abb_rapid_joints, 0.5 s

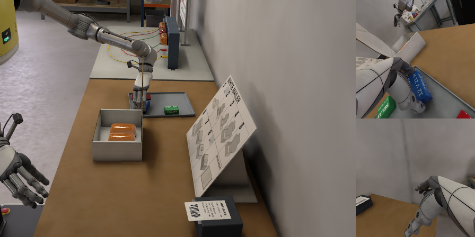R joints -45 49 -9 128 -45 -62 149, 333 -536 156, 74 -12 -67, 12 -95 30, 104, tips 9 -10 133, 25 112 135, 7 113 135, -11 113 131. L joints 34 48 -44 90 96 -67 -78, 574 229 23, 8 -9 -99, 24 97 -7, 79, tips 11 -3 134, 25 -98 135, 6 -99 135, -11 -99 131. Torso joints 817. Base. Camera 576 -1359 779, 9 89 -46, 100 -8 5
T_ROB_R: MoveAbsJ [-44.9,48.9,-8.7,128.0,-44.7,-61.9,149.2], vmax, fine, tool0;
T_ROB_R: g_MoveTo 103.7;
T_ROB_R: Set_thumb [8.8,-9.9,133.1];
T_ROB_R: Set_index [24.9,112.3,134.9];
T_ROB_R: Set_middle [6.5,112.7,135.3];
T_ROB_R: Set_ring [-11.4,113.1,131.3];
T_ROB_L: MoveAbsJ [34.0,47.7,-44.2,90.1,95.9,-66.9,-78.0], vmax, fine, tool0;
T_ROB_L: g_MoveTo 79.0;
T_ROB_L: Set_thumb [10.8,-3.2,134.0];
T_ROB_L: Set_index [24.6,-98.2,135.5];
T_ROB_L: Set_middle [6.4,-98.7,135.1];
T_ROB_L: Set_ring [-11.3,-99.0,131.2];
Set_torso [817.3];
Set_base [0.0,0.0,0.0];

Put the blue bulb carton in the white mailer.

T_ROB_R: MoveAbsJ [-45.0,48.9,-8.7,128.0,-44.8,-61.9,149.3], vmax, fine, tool0;
T_ROB_R: Set_index [24.9,112.2,134.9];
T_ROB_R: Set_middle [6.5,112.7,135.4];
T_ROB_R: Set_ring [-11.4,113.0,131.4];
T_ROB_L: MoveAbsJ [33.7,52.7,-41.9,101.2,95.1,-66.1,-66.6], vmax, fine, tool0;
T_ROB_L: g_MoveTo 64.7;
T_ROB_L: Set_thumb [10.8,-18.1,134.0];
T_ROB_L: Set_index [24.0,-90.3,136.3];
T_ROB_L: Set_middle [6.3,-94.0,135.2];
T_ROB_L: Set_ring [-11.3,-95.5,131.3];
